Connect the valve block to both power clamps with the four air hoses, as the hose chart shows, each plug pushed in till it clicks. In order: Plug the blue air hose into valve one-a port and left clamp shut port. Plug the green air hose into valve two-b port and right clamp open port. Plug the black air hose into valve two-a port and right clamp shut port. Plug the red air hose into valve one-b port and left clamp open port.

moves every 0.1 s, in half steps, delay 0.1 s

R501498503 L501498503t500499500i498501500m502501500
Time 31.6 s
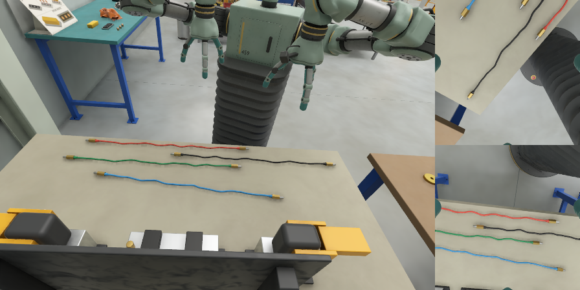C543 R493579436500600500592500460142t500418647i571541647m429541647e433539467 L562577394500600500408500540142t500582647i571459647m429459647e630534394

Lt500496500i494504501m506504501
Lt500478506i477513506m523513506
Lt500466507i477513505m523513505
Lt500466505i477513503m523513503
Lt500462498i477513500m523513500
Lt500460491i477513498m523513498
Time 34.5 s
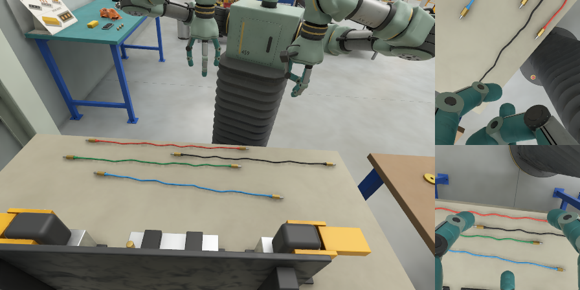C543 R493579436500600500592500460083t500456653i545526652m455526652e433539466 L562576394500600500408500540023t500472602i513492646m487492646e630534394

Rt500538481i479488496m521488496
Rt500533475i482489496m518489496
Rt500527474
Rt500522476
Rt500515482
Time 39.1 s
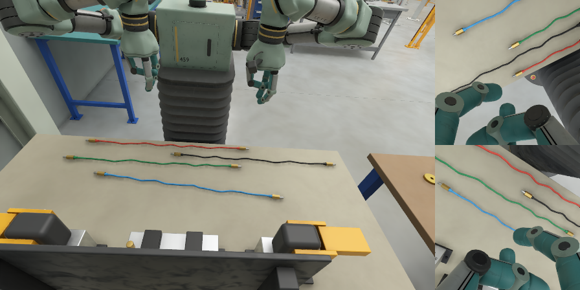C543 R453579393500600500600500499024t500529602i514508647m486508647e386539398 L533576381500600500400500500023t500472603i513492646m487492646e596534407

R483510489499502509500 L508510488499454509500
R478516485499502509500 L510516485496444509500
R475520483501502510500 L511522483496440509500
R472524481499502512500 L512526482496436509500
R470528480499502512500 L512530479496436509500
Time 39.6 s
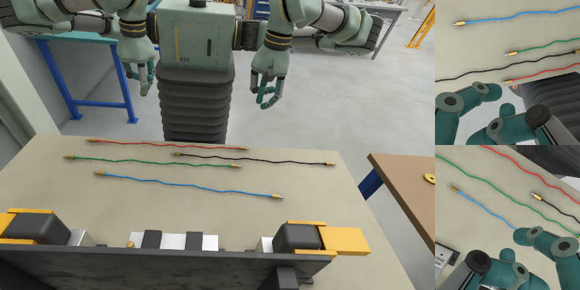C543 R450582390494600501600506497024t500529602i514508647m486508647e385539398 L535580378494600498406494467023t500472602i513492646m487492646e600540408

R470534480499502512500 L512536479493436510500
R468538479501502510500 L513538477492436509500
R468542479499502512500 L513542477490436508500
R470544477499502512500 L513546477491436506500
R468546479499502512500 L512550479491436506500
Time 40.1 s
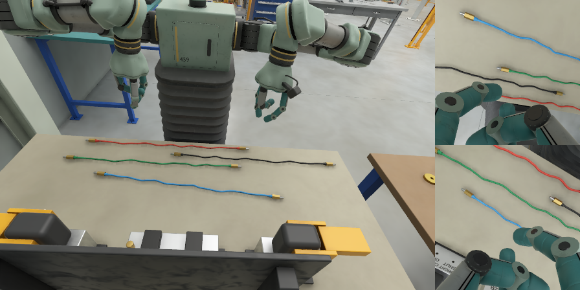C543 R443590385486599501599514496024t500529602i514508647m486508647e383541399 L538588372490599489433485427023t500472602i513492646m487492646e604549409

R467548478501502510500 L512552479491436506500
R467550478501502510500 L513552477489436505500
R470552477499502512500 L513554477489436502500
R470554477499502512500 L512556479487436501500
R470556477499502512500 L512558479488434499500
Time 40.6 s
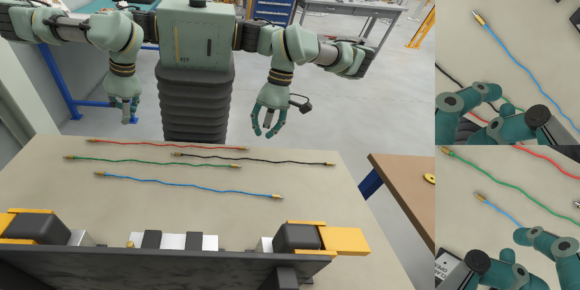C543 R436601380478597502597523494024t500529602i514508647m486508647e382545399 L541600367494597478476477406023t500472603i513492646m487492646e606558410

R468556479499502512500 L509558480488436499500
R470556480499502512500 L510558478488436499500
R472556481499502512500 L509558480488436499500
R473556482501502510500 L508558481488436497500
R475554483501502510500 L507556483489434495500e465518469
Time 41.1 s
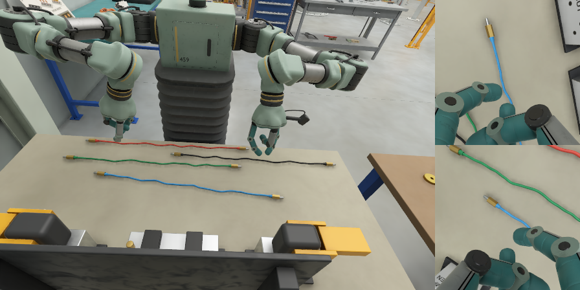C543 R429614375469595503595531493024t500529602i514508647m486508647e382550398 L544613361507595470523469408023t500472602i513492646m487492646e603566407

R475552483501500510500 L507556483490436493500e460502466
R478552485499500512500 L507552483490436493500e459492465
R480550487499502512500 L506552484490436493500e455490463
R483548489499502512500 L505550486491436492500e452488460
R483544489501502510500 L505546486494436491500e448488460
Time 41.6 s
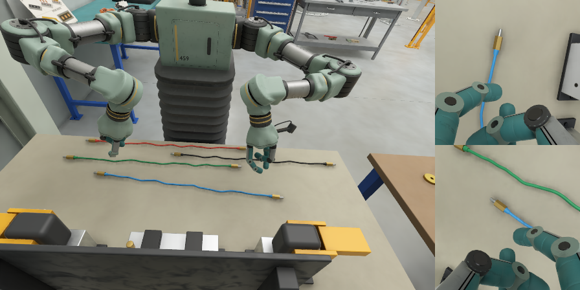C543 R424626371461592504592539492024t500529602i514508647m486508647e384556396 L546626357526592471562461431023t500472603i513492646m487492646e596567401

R487540491501502510500 L503540488494436491500e439490459
R488538492501502510500 L503536492494436491500e438488460
R493534496499502512500 L502534494495438489500e438488463
R494532498501502510500 L502532497497442491500e440496467
R497520501500500507500 L499520497497454493500e452500475
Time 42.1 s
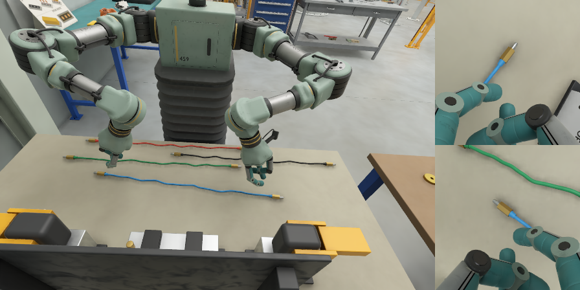C543 R420636368454589505588546491024t500529602i514508647m486508647e387561394 L547635354544589484583454469023t500472603i513492646m487492646e583564392

R497512501499500504500 L500512500498466496500e466498482
L500504500499482497500e476498489
L501500503
hold
hold
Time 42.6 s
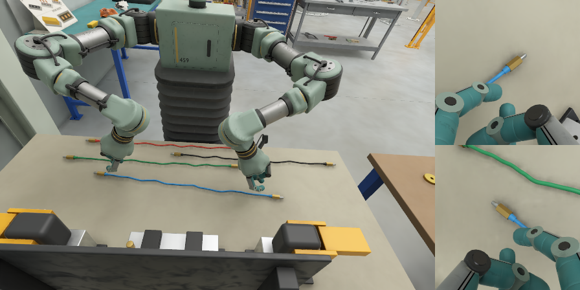C543 R420639368451587505586550491024t500529602i514508647m486508647e389563393 L548639354550587495586450491023t500472602i513492646m487492646e577563389

hold
R496512502 L509512501
R489526505 L518526502
R478548507 L532548502
R473560508 L541558504498500499500
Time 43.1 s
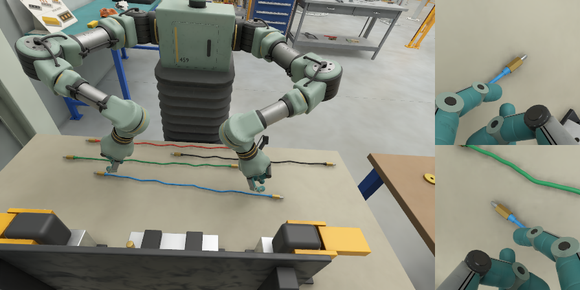C543 R419641368451587505586550491024t500529602i514508647m486508647e389565393 L549641354550587495586450490023t500472603i513492646m487492646e577565389

R470562509 L544562503e515534510
R474554507499500502500 L538554501e513522509
R477536506 L529536500
R481526507 L521524502
R488512504 L512512501
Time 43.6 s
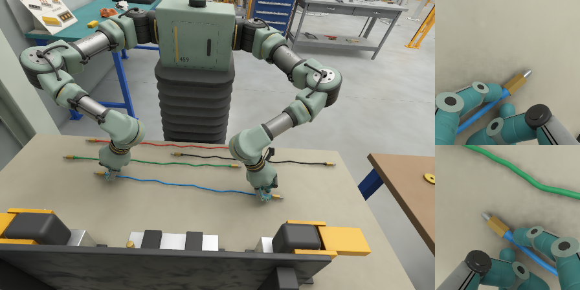C543 R414653369450586505586550491024t500529602i514508647m486508647e386573395 L557653354550586495586450491023t500472602i513492646m487492646e581571391

R493506503 L506506502
R496506502i500502500m500502500
Ri501504501m499504501 Li502498502m499499502
Ri502505502m499505502 Lm498498503
Ri503507503m497507503 Li504496503m497496503
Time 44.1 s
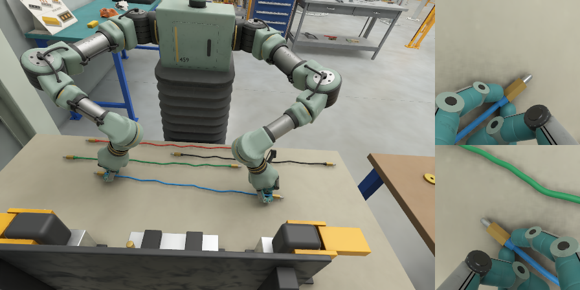C543 R412655370450587505586550490021t500529602i512506645m488506645e385574396 L559655354550586494586450491022t500472602i512493646m487493646e582572392

Ri504509504m496508504 Li504495504m496495503
Li493502500m508503498
Lt500500499i481510487m518509488
Li482509487m518509488
Li484506489m516506490
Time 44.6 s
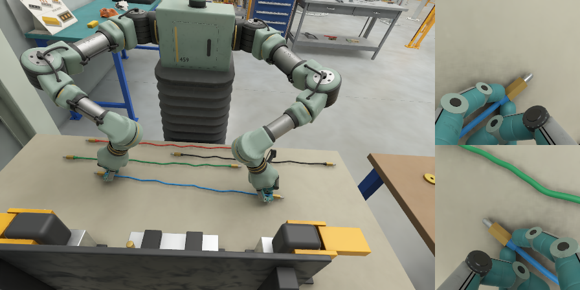C543 R412654370450586505586550490022t500529602i512507646m488507646e385574396 L559655354550587494586450491018t500472602i510496646m490496646e582572392

Ri501501500m498501500 Lt500500501i486500493m514501493
Ri502502500m497502500
Ri503503501m495503501
Ri503505502m494505502
Ri504507504m493507504
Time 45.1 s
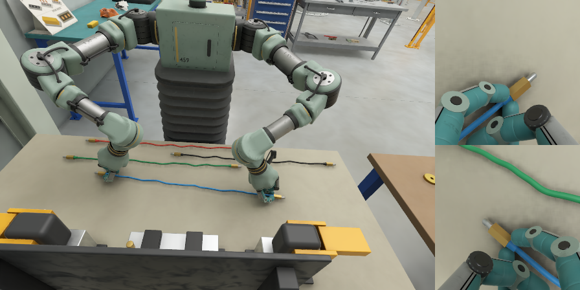C543 R412655369450586505586550491021t500529602i513506645m488506645e385574396 L559655354550586495586450491016t500472603i510499644m490498645e582572392

Ri505509505m493508505
hold
hold
hold
hold
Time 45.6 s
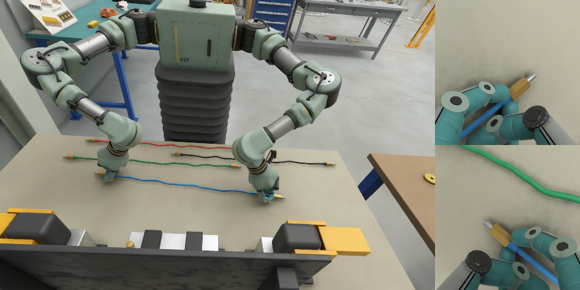C543 R412654370450586505586550490022t500529602i512507647m487507646e385573396 L559655354550586494586450491016t500472603i510499644m490498645e582572392

hold
hold
L498498499
hold
hold
hold
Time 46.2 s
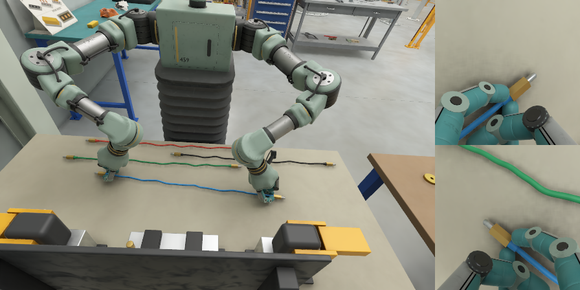C543 R412654370450586505586550490022t500529602i512507647m487507646e385573396 L559655353550586494586450491016t500472603i510499644m490498645e581572392

hold
Ri483491489m518490489
Ri481490488m519490488
Ri483490489m517491489
Ri485496492m515496492
Ri485498492m514499493
hold
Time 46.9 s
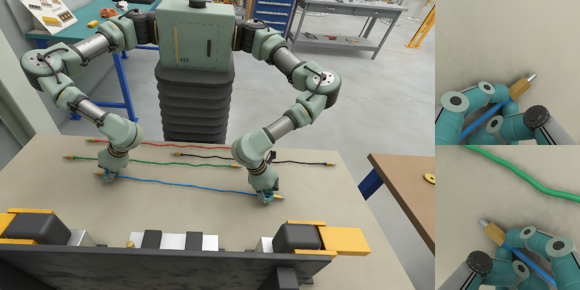C543 R412656369450587505586550491016t500529602i510501644m490501644e385574396 L558655353550586495586450490016t500472603i510498644m490498645e581572392

hold
hold
hold
hold
R503484502500496500500 L501484503500506500500
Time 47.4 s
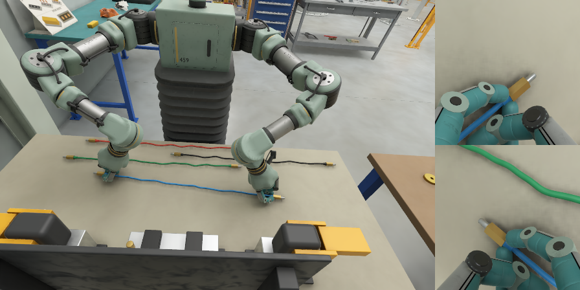C543 R412656370450586505586550491016t500529602i509501644m490502644e385574396 L558655353550586494586450491016t500472603i509498644m490497645e581572392

R509468501500490500500 L501470503500510500500
R517446497500480500500 L503446499499520502500
R524434497501470498500 L506434499499526502500
R532428492501462498500 L513428495501534503500
R537432491501456498500 L519434493502536501500
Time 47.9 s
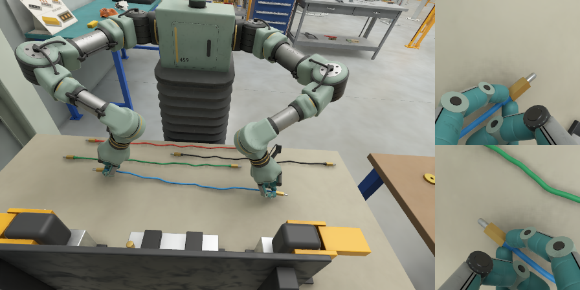C543 R415647368450587499587550502017t500529602i509501644m490502644e385569395 L559646353548587488585450480016t500472603i509498644m490497645e585567393

R548440486500454500500 L523442491502538501500
R558450481500454500500 L521448487500540500500
R573456477500456500500 L517454485500540500500
R586462473501456498500 L513460485502540501500
R598468469501456498500 L506468484502540501500
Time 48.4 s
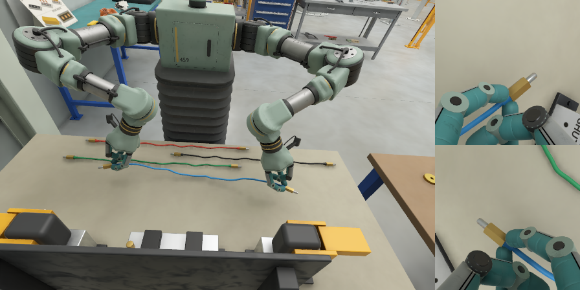C543 R427635364454587483581549531016t500529602i509501644m490502644e390558392 L563635349542587475575451456016t500472603i509498644m490497645e593557399

R606474465499454497500 L501474484501540503500
R614480463499454497500 L497480483501538503500
R618486461499456497500 L493484481501538503500
R621492461501458498500 L491490482500538500500
R619496460500458500500 L489494481500538500500
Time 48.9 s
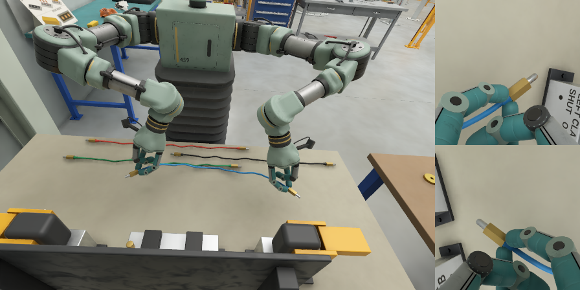C543 R452631355463588469567548557017t500529602i509501644m490502644e406555386 L563631345532588465560453435016t500472603i509498644m490497645e598555403

R619502460501458498500 L487500479500538500500
R616506457499456497500 L487504479502536501500
R614510456499456497500 L487510477502538501500
R609512453498454499500 L487514477502538501500
R603518454500454500500 L489518473502540501500
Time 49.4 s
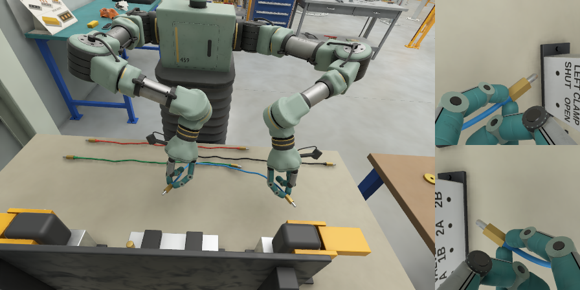C543 R478632344475588460545547576016t500529602i509501644m490502644e426557383 L560632339520589459539454420016t500472603i509498644m490497645e600556405

R593524454501454498500 L493522471500540500500e503516502
R578528456499456497500 L497526469500540500500e501518498
R562532458499456497500 L501532469500538500500
R545534458499462497500 L504534466502534501500
R531540461498468499500 L505538467502528501500
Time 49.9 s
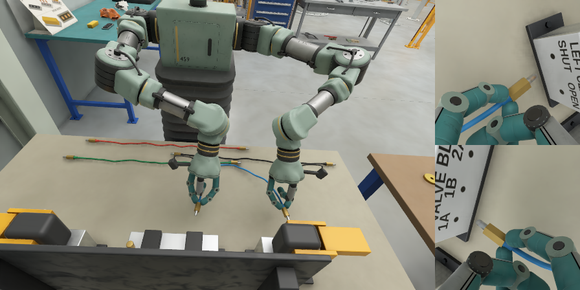C543 R498638333490589455517546587017t500529602i509501644m490502644e439564383 L559638332507589455514455412016t500472603i509498644m490497645e601559405

R518538469500480500500 L505534472500518500500
R508524477498488499500 L503522481
R501512488 L501512491
hold
hold
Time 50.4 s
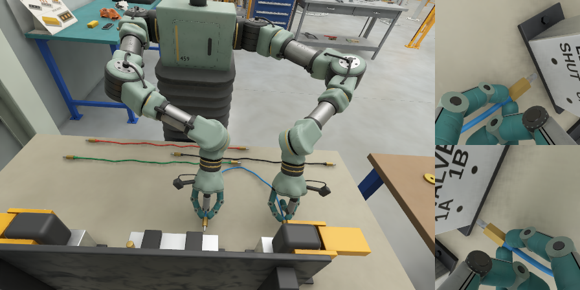C543 R501645327496589454506546588016t500529602i509501644m490502644e442571384 L560645327502589455504455411016t500472603i509498644m490497645e600564404

hold
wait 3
R498496503
L497496505
hold
hold
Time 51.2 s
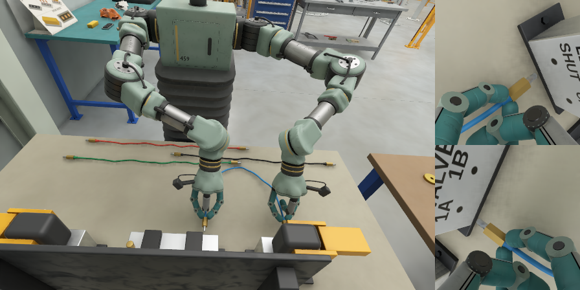C543 R501645327497588454506547588017t500529602i509501644m490502644e442571384 L560645327502589455504455411016t500472603i509498644m490497645e600564404

hold
R497496498 L499496497500502500500
R497494493 L500494493
R499494487503498499500 L500494486497504501500
R500494483 L502494479496504499500
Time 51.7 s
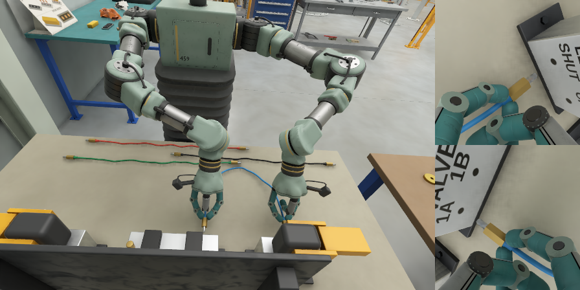C543 R501645326496588454506547588016t500529602i509501644m490502644e442571384 L560645326502589455504455411016t500472603i509498644m490497645e600564404

R499494480 L501496477496504499500
R499494480 L501496477
R497496479 L500496478
R497496479 L497494479
R496496481 L497492479
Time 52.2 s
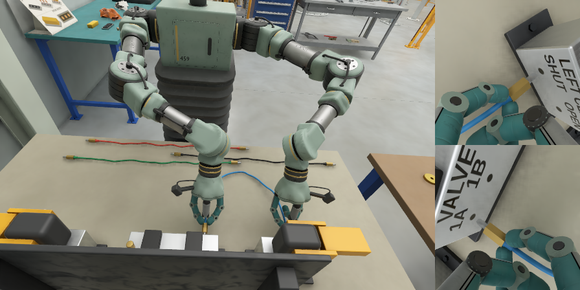C543 R501645322497589455506545589017t500529602i509501644m490502644e445572384 L561645321501589454502454411016t500472603i509498644m490497645e598565402

R498494482 L496492481
R495492482 L498492482
R495490482 L497490479
R493490478 L498490474
R493492474 L498492474
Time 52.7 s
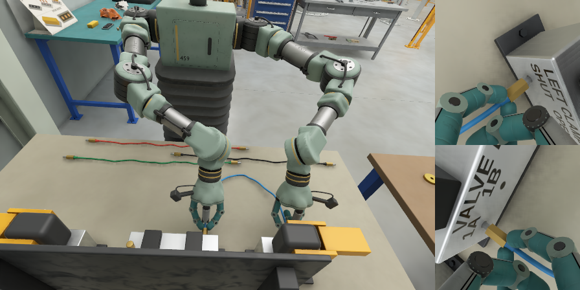C543 R501644318497589455506545589017t500529602i509503644m490504644e448573385 L561644317501589454502454411017t500472603i509496644m490495645e595566400

R493492474 L499490473
R493492474 L497490472497502501500
R493494474 L497492472
R492496476 L497494476
L498496482t500500499
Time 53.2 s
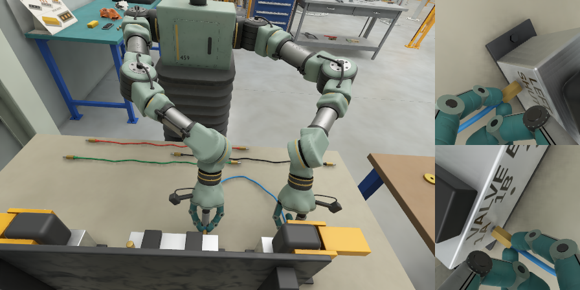C543 R501643315497590456506544589020t500529602i509508645m491510645e451574385 L561643313501589454502454411021t500472603i509490645m490490646e592566398

Lt500500498
hold
R493496486
Lt500500501
hold
R492496487 L497496486
R492498490 L497498491
